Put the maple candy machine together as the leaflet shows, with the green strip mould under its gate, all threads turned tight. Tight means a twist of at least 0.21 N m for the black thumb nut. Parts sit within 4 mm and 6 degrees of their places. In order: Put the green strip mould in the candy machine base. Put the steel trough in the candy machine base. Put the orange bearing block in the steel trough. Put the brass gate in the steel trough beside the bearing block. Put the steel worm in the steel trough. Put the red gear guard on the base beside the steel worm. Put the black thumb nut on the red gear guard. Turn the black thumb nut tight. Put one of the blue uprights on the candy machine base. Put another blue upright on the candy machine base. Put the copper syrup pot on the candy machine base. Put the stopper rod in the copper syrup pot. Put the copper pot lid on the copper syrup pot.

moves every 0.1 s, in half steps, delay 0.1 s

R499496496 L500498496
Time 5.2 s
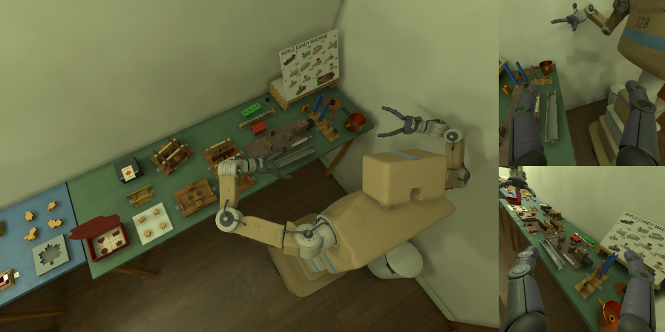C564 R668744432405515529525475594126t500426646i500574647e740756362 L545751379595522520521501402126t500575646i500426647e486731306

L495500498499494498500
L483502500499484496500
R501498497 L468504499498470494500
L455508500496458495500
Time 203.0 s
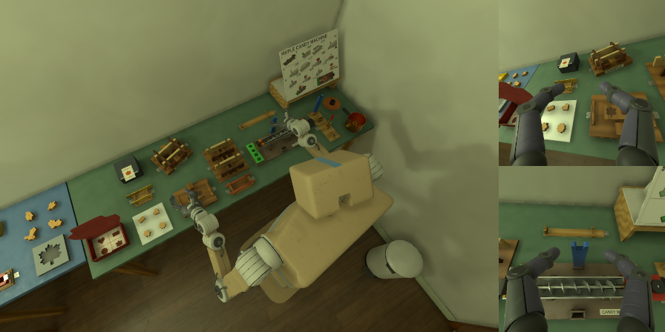C564 R546778462464561571588497547066t500459646i500541647e612776384 L425766345435537566576528559051t500534645i500467646e483778250

R591496532520506503500e555518460
R603506547516504503500e509532428
R608510554511502502500e475526434
R614512560504498500500e469510475
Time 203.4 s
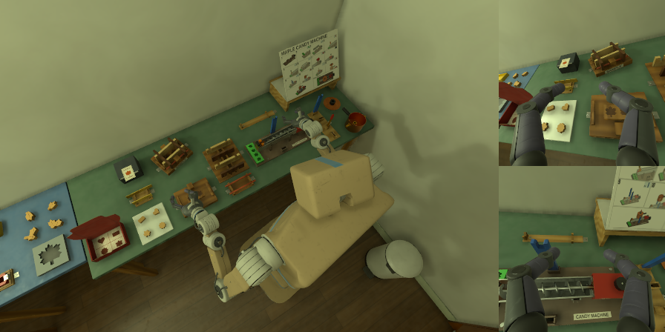C564 R562777468466552578590493543066t500459646i500541647e622779377 L425766345435537566576528559051t500534645i500467646e483778250

R618510563500496500500e484492525
R617504561494496500500e506476562
R618498563491496499500e530462585
R614492566487496499500e549446597
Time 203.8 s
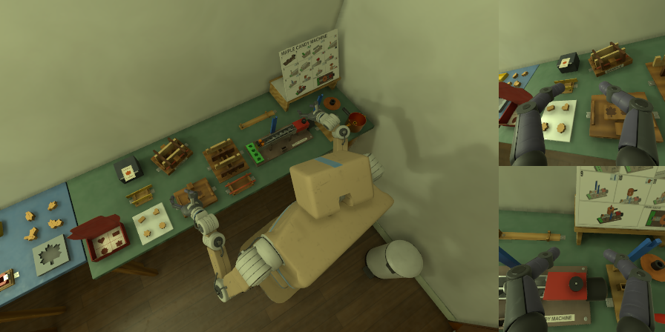C564 R589779483464552578589494545066t500459646i500541647e619778379 L425766345435537566576528559051t500534645i500467646e483778251

R609490568484496497500
R596490569484496497500
R582494565484496497500
R561496554488496496500
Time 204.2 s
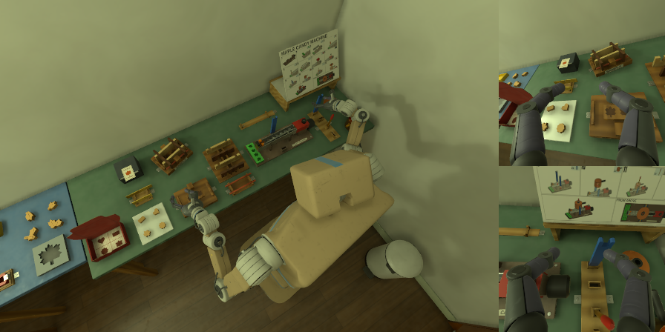C564 R610779497462560571588499548066t500459646i500541647e630765398 L425766346435537566576528559051t500534645i500467646e483778251

R537498537492496496500
R518498519
hold
hold
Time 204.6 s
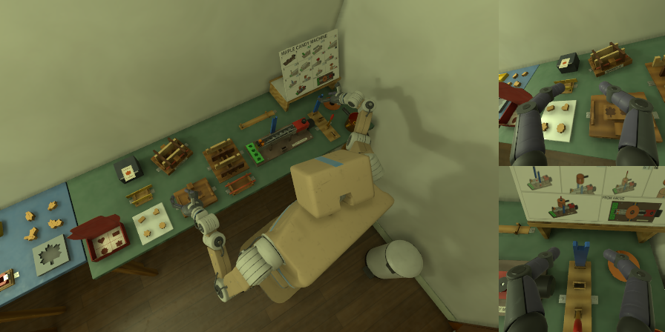C564 R617779504461564567586500551066t500459646i500541647e637754407 L425766346435537566576528559051t500534645i500467646e483778250

hold
R501498497
hold
R498504501t500505500i500495500
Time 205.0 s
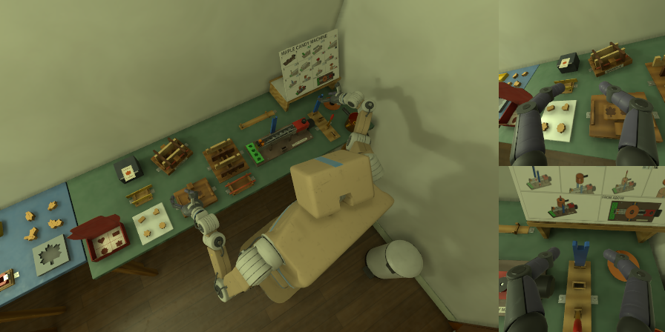C564 R618779505461564567586500550066t500459646i500541647e637754407 L425766346435537566576528559051t500534645i500467646e483778251

R493518505
R489534511498502501500t500505500i500495500
R487544516t500505500i500495500
R487542516t500505500i500495500
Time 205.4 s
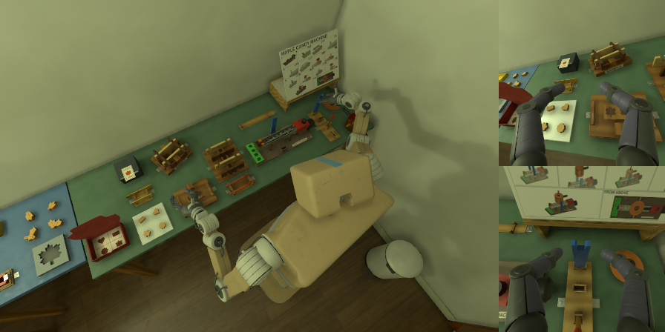C564 R616785507462564566587501550056t500464646i500536647e637754407 L425766345435537566576528559051t500534645i500467646e483778251

R492532512t500505500i500495500
R496520506t500505500i500495500
R498506501t500505500i500495500
Rt500505500i500495500
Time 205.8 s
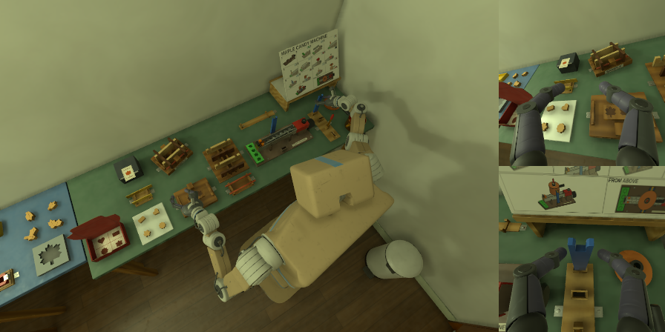C564 R615792510462564566587501550044t500470646i500531647e635754407 L425766346435537566576528559051t500534645i500467646e483778251

Rt500505500i500495500
Rt500505500i500495500
Rt500505500i500495500
Rt500505500i500495500
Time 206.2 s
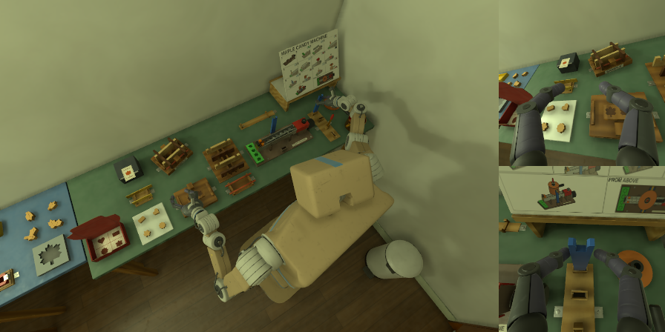C564 R615792510462564567587500549033t500476646i500525647e635754407 L425766345435537566576528559051t500534645i500467646e483778250

Rt500505500i500495500
Rt500499500i500498500
Rt500510496i500484494
Rt500522490i500467484
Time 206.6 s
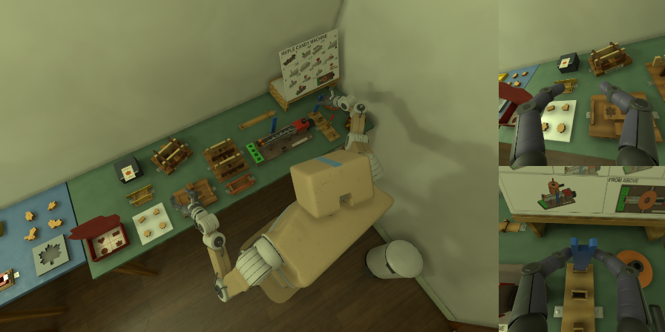C564 R615792510462564567587500549028t500478646i500522647e635754407 L425766345435537566576528559051t500534645i500467646e483778251

Rt500533483i500456473
hold
hold
R499490496
R499480496t500530484
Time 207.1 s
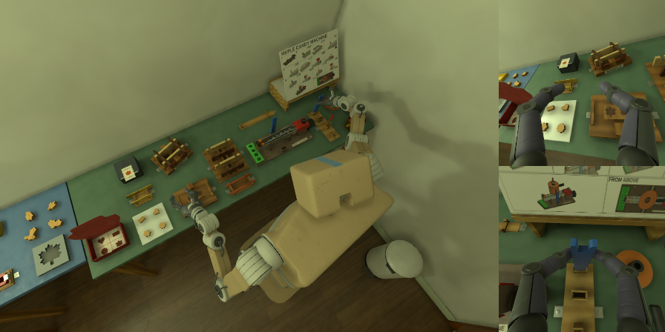C564 R615792510462564567587500549023t500481645i500520646e635754407 L425766346435537566576528559051t500534645i500467646e483778250

R500470496
R501458497
R500452496
R500452496
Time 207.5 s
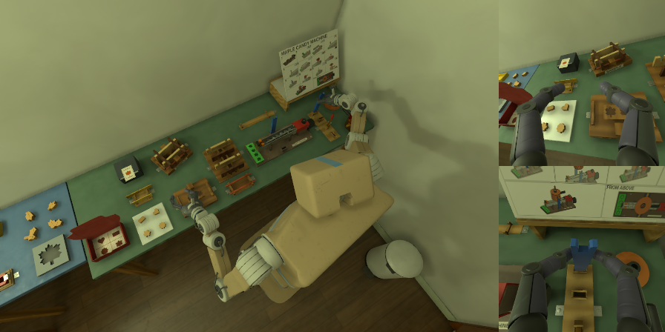C564 R614787510462564567587500549023t500481645i500520646e635753408 L425766346435537566576528559051t500534645i500467646e483778250

R500462496
hold
hold
hold
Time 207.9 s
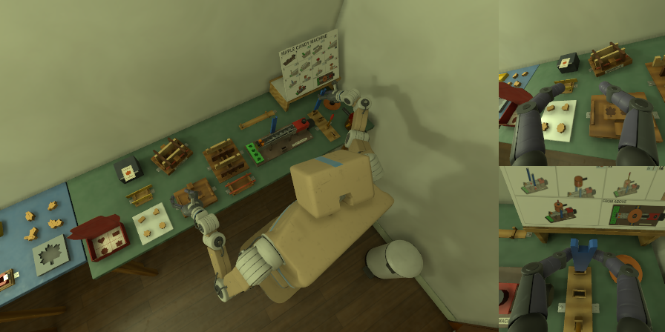C564 R615781510462564567587500549023t500481645i500520646e635752409 L425766346435537566576528559051t500534645i500467646e483778250

hold
hold
R499494496
R496494495
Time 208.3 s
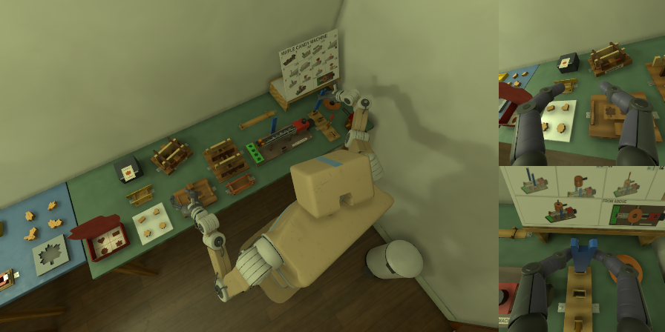C564 R615781510462564567587500549023t500481645i500520646e635752409 L425766346435537566576528559051t500534645i500467646e483778250

hold
hold
R500494496
hold
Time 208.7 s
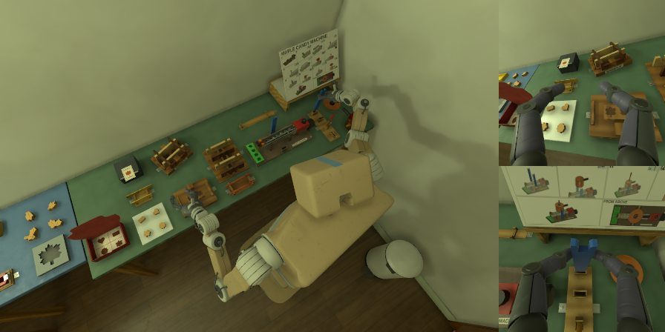C564 R614781509462564567587500549023t500481645i500520646e635752409 L425766346435537566576528559051t500534645i500467646e483778250

hold
R500488496e498492501 L499492496e507496508
R500476496e496480501 L499478496e516488515
R499460496e496466501 L500464496e522476518
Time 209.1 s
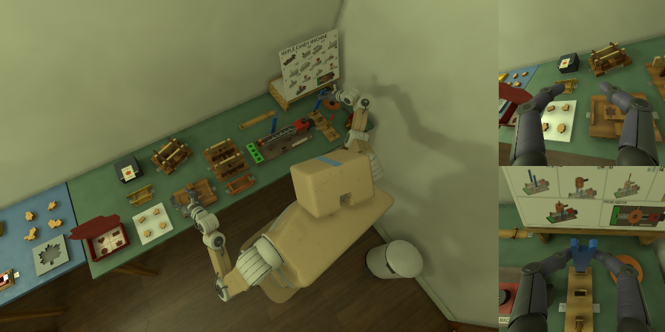C564 R614779509462564567587500549023t500481645i500520646e635751409 L425765346435537566576528559051t500534645i500467646e484778251

R499448496e494456502 L500450496e516466520
R499442496e495454504 L499446496e509462518
R499442496e495452504 L499446496e507462519
R500450496e496456501 L499452496e509462514
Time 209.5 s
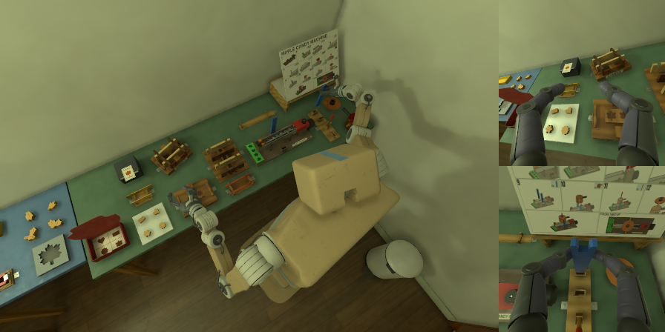C564 R614769509462564567587500549023t500481645i500520646e634743410 L425755346435537566576528559051t500534645i500467646e487771254

R500454496e496456501 L499456496e511460513
R500454496e496458501 L499456496e511460511
R499454496e496456501 L500456496e511460511
R499456496e496458501 L500458496e511462511
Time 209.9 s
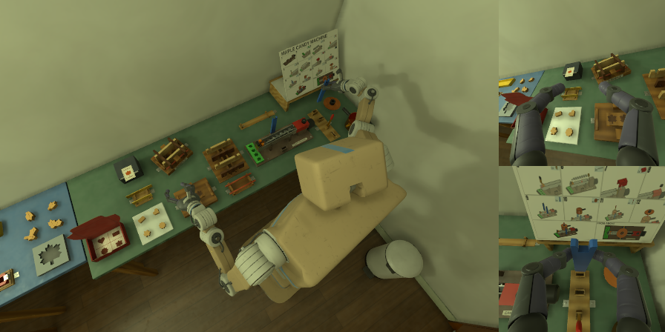C564 R614761509462564567587500549023t500481645i500520646e633734410 L425747346435537566576528559051t500534645i500467646e489763256

R499454496e496458501 L499458496e511462513
R500452496e496458501 L499456496e512462515
R500458496e496460500 L499460496e516462513
R500472496e495468498 L500474496e522468513
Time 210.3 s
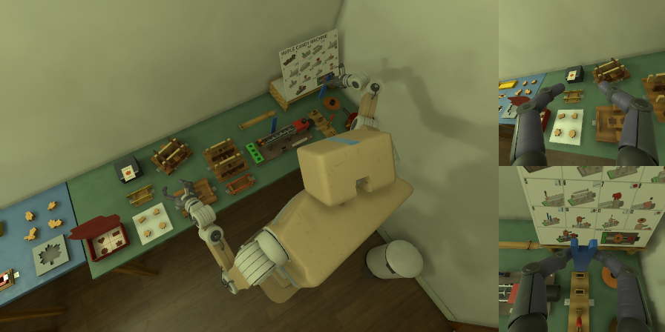C564 R614751509462564567587500549023t500481645i500520646e633725410 L425737346435537566576528559051t500534645i500467646e492755258

Le519484512
hold
hold
hold
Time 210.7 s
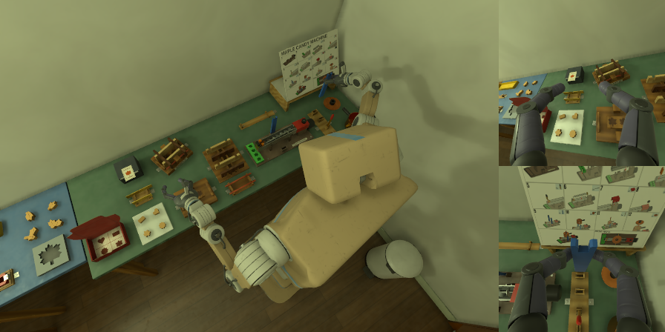C564 R614750509462564566587501550023t500481645i500520646e632722409 L425736346435537566576528559051t500534645i500467646e496751259

hold
R485496478502500499500
R470500460
R451506437
